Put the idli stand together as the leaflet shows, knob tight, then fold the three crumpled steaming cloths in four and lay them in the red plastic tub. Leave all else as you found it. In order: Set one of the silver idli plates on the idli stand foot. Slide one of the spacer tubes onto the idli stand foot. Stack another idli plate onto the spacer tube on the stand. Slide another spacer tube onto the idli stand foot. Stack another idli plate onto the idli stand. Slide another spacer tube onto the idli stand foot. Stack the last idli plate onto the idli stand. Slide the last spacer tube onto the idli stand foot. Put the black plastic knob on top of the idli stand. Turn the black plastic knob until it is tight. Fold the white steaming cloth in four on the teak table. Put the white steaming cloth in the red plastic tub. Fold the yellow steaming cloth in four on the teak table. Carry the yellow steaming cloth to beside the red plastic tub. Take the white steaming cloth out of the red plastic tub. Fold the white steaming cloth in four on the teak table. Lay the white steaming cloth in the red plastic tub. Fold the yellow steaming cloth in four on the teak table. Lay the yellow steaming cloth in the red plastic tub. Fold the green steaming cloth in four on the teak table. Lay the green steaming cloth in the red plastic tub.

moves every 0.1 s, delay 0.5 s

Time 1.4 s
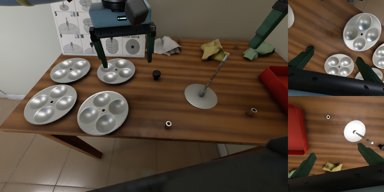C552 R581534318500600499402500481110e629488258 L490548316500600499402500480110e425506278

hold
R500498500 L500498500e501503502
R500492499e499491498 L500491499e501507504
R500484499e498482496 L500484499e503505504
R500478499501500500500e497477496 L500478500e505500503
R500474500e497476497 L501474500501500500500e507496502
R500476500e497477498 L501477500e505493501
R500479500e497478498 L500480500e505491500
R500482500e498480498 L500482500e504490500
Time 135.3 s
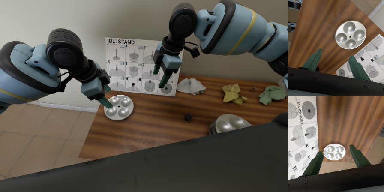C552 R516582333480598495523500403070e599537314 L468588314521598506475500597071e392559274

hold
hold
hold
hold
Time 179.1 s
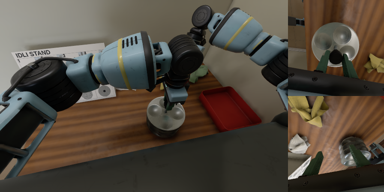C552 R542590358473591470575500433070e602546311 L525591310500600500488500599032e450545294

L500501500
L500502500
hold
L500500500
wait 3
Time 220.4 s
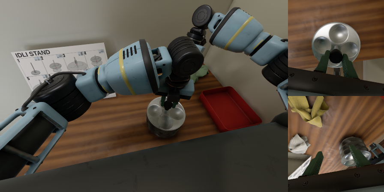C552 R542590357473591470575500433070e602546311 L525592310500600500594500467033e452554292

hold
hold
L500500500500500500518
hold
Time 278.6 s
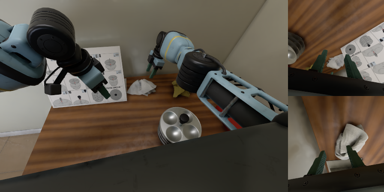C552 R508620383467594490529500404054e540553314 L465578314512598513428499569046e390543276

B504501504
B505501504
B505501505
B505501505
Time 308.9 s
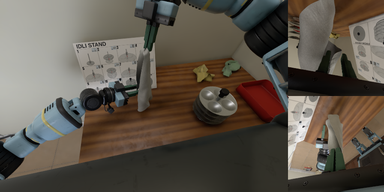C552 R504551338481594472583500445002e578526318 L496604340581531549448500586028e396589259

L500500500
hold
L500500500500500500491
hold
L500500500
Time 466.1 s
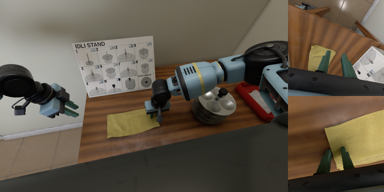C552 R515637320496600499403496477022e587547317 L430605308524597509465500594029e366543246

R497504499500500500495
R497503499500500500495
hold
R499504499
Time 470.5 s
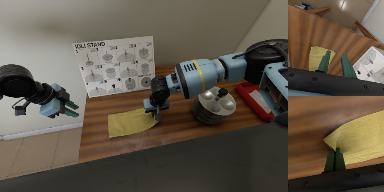C552 R514634319497600499402497478004e587546317 L430605308524597509465500594029e366543245

hold
hold
R500503500
R500505500
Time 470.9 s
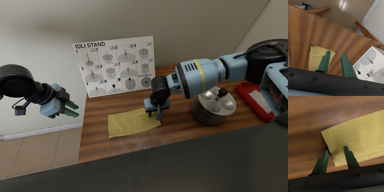C552 R515633319497600499402497478040e587546317 L430605308524597509465500594029e366543245

R500506499
R500505500e498500501
R500503500
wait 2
R500501500
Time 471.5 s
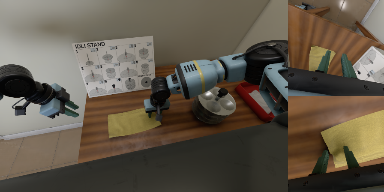C552 R515635319497600499402497478040e587547317 L430605308524597509465500594029e366543245

R500503500
R500503500
R500503500
R500503500
R500504499
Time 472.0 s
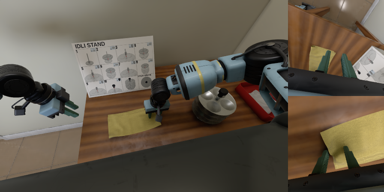C552 R515635319497600499402497478040e586547317 L430605308524597509465500594029e366543245

R500504499
R500504500
R499505500500500500494
R499504499
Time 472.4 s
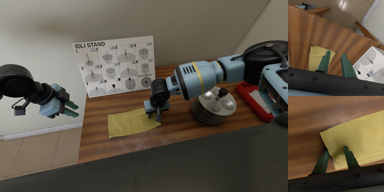C552 R515637319497600499402497478040e586548317 L430605308524597509465500594029e366543245

R497504499500500501489
R497504499499500501500
R498504499499500501491
R497503499500500501500
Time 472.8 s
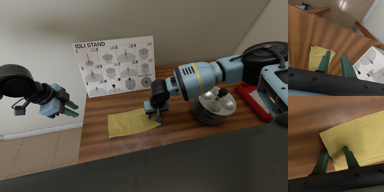C552 R514637319497600499402497478040e586548317 L430605308524597509465500594029e366543246

R498504499500500501495
R498504499
R499504499500500500495
R498504499
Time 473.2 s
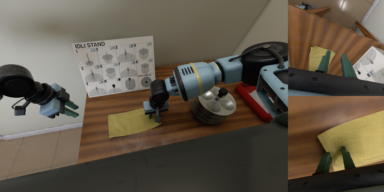C552 R513637319496600499403496478023e585548317 L430605308524597509465500594029e366543245

R497504499500500500494
R496503499499500501494
R497503499
R498504499
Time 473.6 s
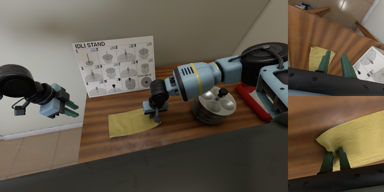C552 R512637319495600499403495478012e585549317 L430605308524597509465500594029e366543245

hold
hold
R499497500
R498492499500500499500
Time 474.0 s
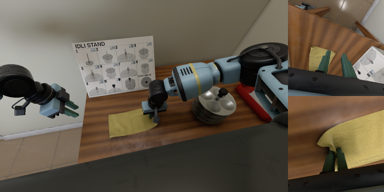C552 R511637319494600499403494478008e584549317 L430605308524597509465500594029e366543245

R497486499501500498500
R495482498501500498500
R493481498500501498500
R492482499500501497500
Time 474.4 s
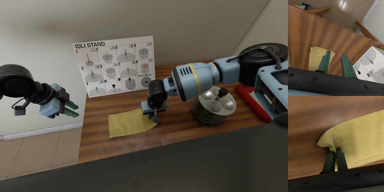C552 R511637318494600498403494478003e584549317 L430605308524597509465500594029e366543245

R489483499501500497500
R487484498501500497500
R490488497500500498500
R492492498e490493501
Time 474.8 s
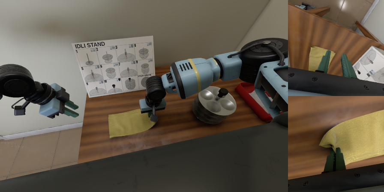C552 R509630318497600499402497478003e582545318 L430605308524597509465500594029e366543245

hold
hold
hold
hold
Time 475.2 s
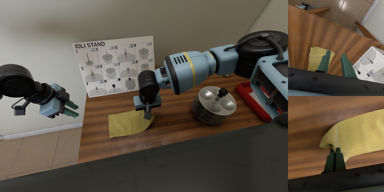C552 R504623317501600500402501478003e577541319 L430605308524597509465500594029e366543245

hold
Re502510500
Re505520499
R501500500500500499500e506524498
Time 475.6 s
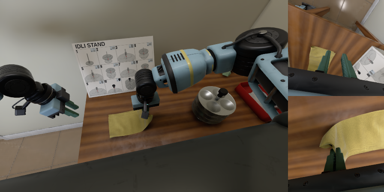C552 R503622317501600500402501478003e575540319 L430605308524597509465500594029e366543245

Re507530496
R500501500e504525496
R496496500501499499500e496510499
R492492498501499497500
R487488497501499496500
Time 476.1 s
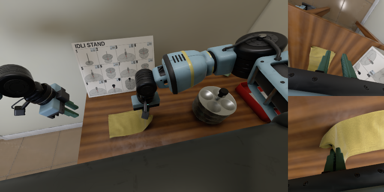C552 R503621316502600500402502478003e577546319 L430604308524597509465500594029e366543245

R484488496501499495500
R482491495501499495500
R480494495501500495500
R479496494501500495500
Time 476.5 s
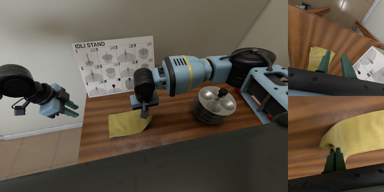C552 R501620316504600501403504477003e576552318 L430605308524597509465500594029e366543245

R478498494501500495500
R478500495501500495500
R479503495501500495500
R479507495501500495500
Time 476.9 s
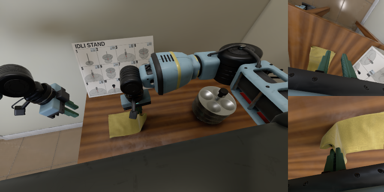C552 R493616314511599503403511477003e564549319 L430605308524597509465500594029e366543245

R479509495501500495500e468502492
R480510495501500495500e469502491
R481511495501500496500
R481513495501499496500
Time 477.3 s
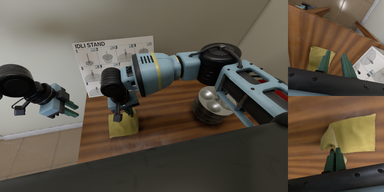C552 R484616312519598504405519477003e550550317 L430605308524597509465500594029e366543245

R482514496501499496500
R484516496501500497500
R486517496501500497500
R490517497501500497500
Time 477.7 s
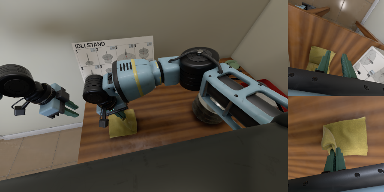C552 R475620309526596505406527477003e536551313 L430605308524597509465500594029e366543245

R493515499501500497500
R495513500501500498500
R497510500501500499500
hold
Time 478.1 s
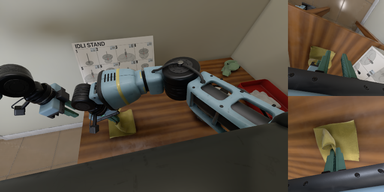C552 R468627307532595506408533477003e525556307 L430605308524597509465500594029e366543245

hold
hold
R500500500500500500506
R499500500500500501500
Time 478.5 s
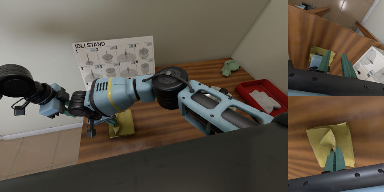C552 R465633307535593507409536478003e520559303 L430605308524597509465500594029e366543245

R497500499499500502513
R495499499499500503500
R494499499499500504506
R495499499499500504500
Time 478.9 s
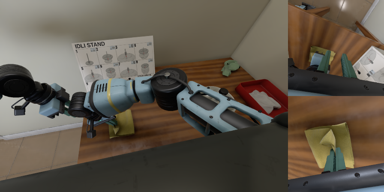C552 R465633307535593508409536478008e520559303 L430605308524597509465500594029e366543245

R496500499500500503500
hold
hold
hold
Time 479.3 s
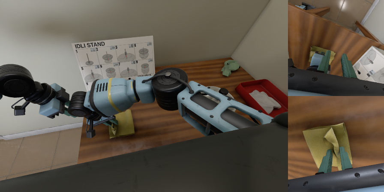C552 R463633306531595506408532477026e521560304 L430605308524597509465500594029e366543245

hold
R494496499499500503500
R488492498498500507503
R487488498498500510500
R490485498498500511500
R494479499498500510500
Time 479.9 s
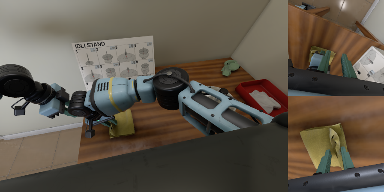C552 R462633306529596506407529477026e522560304 L430605308524597509465500594029e366543245

R499476500498500509500
R502478501498500507500
R504484501498500506503
R507488502499500504500
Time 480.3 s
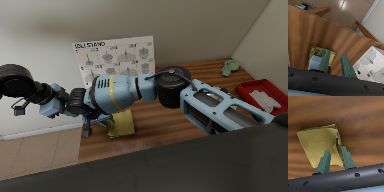C552 R458629305518598504404518477029e525558307 L430605308524597509465500594029e366543245

R511491503499500503500
R516493503
R520495503500500502500
R523495504500500502500
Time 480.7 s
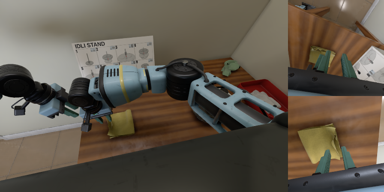C552 R457619305505600501403505476029e533555311 L430605308524597509465500594029e366543245

R525496505499500502503
R525497505e528497506
R524498504499500501500e526496505
R520499504
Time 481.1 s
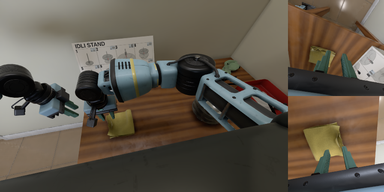C552 R463615306501600500403501476032e542554315 L430605308524597509465500594029e366543245

R515500503
R508500501500500500500
hold
hold
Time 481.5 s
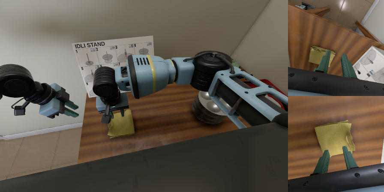C552 R474614309497600499403497476035e554553318 L430605308524597509465500594029e366543245

hold
R503505501
R507511502500501500500
R509517503
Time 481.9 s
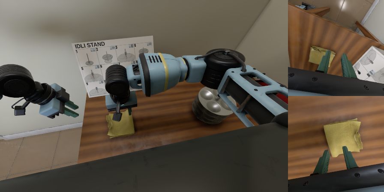C552 R479613310497600499403497476035e558553318 L430605308524597509465500594029e366543245

R510521503500501501500
R508523502
R504523501500501500500
R501523501
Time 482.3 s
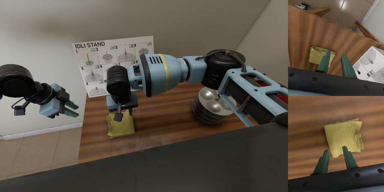C552 R481616310497600499403497477035e560555318 L430605308524597509465500594029e366543245

R500524500
R500518500e499506498
R500512500
R500505500
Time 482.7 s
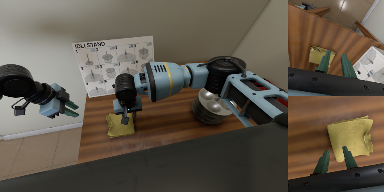C552 R484626311496600499402496478035e563560317 L430605308524597509465500594029e366543245

hold
R500500500
hold
hold
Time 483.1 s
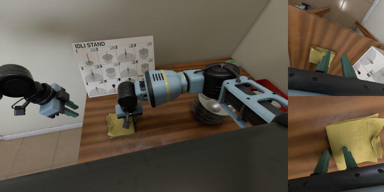C552 R484634311496600499402496478035e562563316 L430605308524597509465500594029e366543245

R500502500
R500503500
R500504500
R500504500
R500504500
R500504500
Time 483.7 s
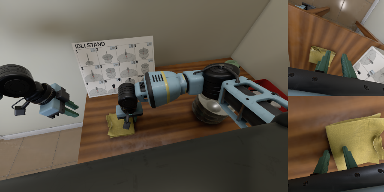C552 R484635311496600499402496478035e562564316 L430605308524597509465500594029e366543245

R500504500
R500504500
R500504500
R500504500500500500494
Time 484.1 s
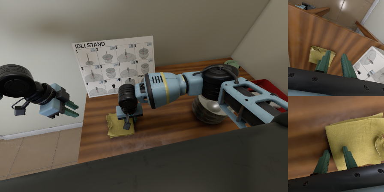C552 R484636311496600499402496478035e562565315 L430605308524597509465500594029e366543245

R499504500
R499504499500500500489
R500504500
R500504500500500500490
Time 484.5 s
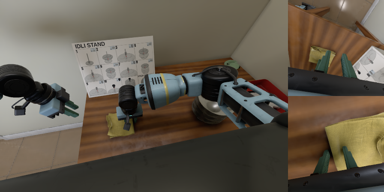C552 R484637311496600499402496478035e562566315 L430605308524597509465500594029e366543245

R499504500500500500490
R499504499500500499493
R499504499
R498505499500500500494
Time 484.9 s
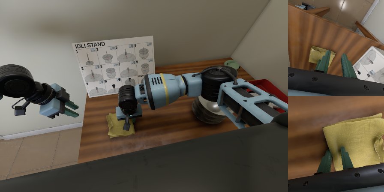C552 R483637311495600499402495478024e562566315 L430605308524597509465500594029e366543245

R497504499499500501494
R497503498499500500495
R498503499500500500495
R499503499500500500495
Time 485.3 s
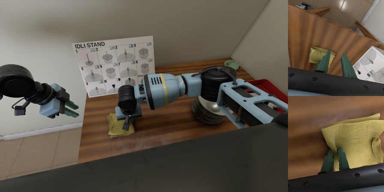C552 R482637311495600499403495478013e561566315 L430605308524597509465500594029e366543245

hold
hold
R497494499500500499500
R495487498500500498500
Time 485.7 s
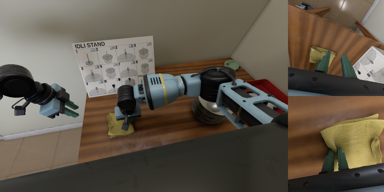C552 R481637311494600499403494479011e561566315 L430605308524597509465500594029e366543245

R492479499500500498500
R491474499500501498500
R490470498500501498500
R489468498500500498500
R490468500501500497500e486480503
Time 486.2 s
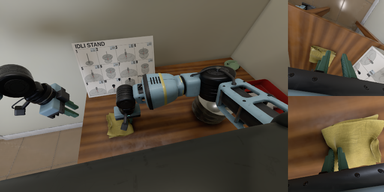C552 R480634310495600499402495479010e559565315 L430605308524597509465500594029e366543245

R492468501e489479503
R497468502e496481503
R502468503500501500500
R506468505
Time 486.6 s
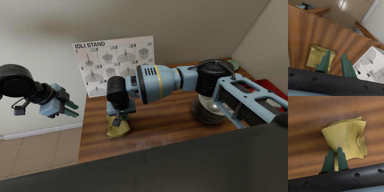C552 R476621310498600499402498479010e554559316 L430605308524597509465500594029e366543245

R508468507
R511468508499501500500
R513469508
R514469508500501499500
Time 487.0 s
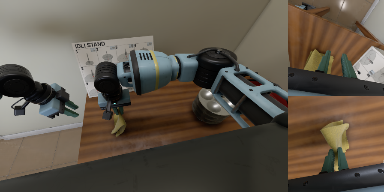C552 R475607311500600500402500480010e552550318 L430605308524597509465500594029e366543245

R515470508500502500500
R515472508500502501500e516483501
R515473508500502501500
R516474507499503502500
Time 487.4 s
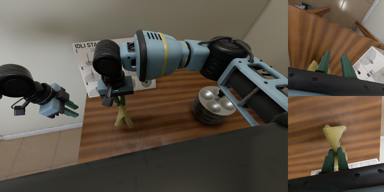C552 R479593314500600499402500481010e557543319 L430605308524597509465500594029e366543245

R517474508499504503500
R518475509499504503500
R520476509499503502500
R521477509499503502500
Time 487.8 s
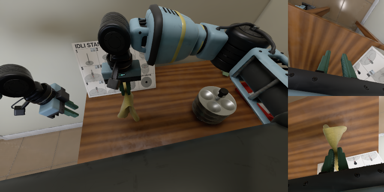C552 R486580317499600500401499484010e563536319 L430605308524597509465500594029e366543245

R522477509499504503500
R524478510499504503500
R524479510499503503500
R523481510499503502500e522491494
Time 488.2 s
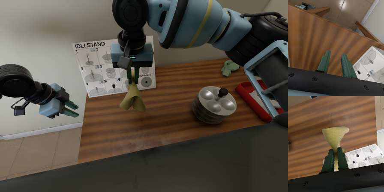C552 R494569321494600499401494489010e572532319 L430605308524597509465500594029e366543245

R521484508499503502500e520487493
R516489506e518487493
R512492505500501501500e514490494
R506496503500501501500
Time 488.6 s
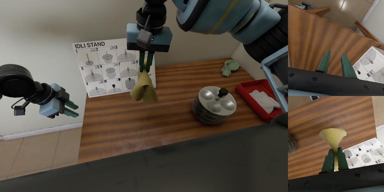C552 R504559326489599498401489495010e583529317 L430605308524597509465500594029e366543245

hold
hold
hold
hold
